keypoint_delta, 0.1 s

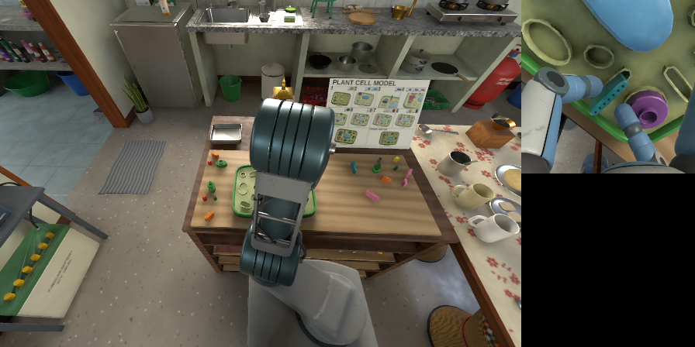R 92 671 389, 0 100 0, 100 0 3, 26, tips 0 -22 158, 124 0 138, 0 23 157, -124 0 138. Base. Camera 741, 0 80 60, 100 0 0

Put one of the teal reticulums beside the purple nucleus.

R500505500508500500491500500t500505500i500500500m500495500r500500500 B500500500
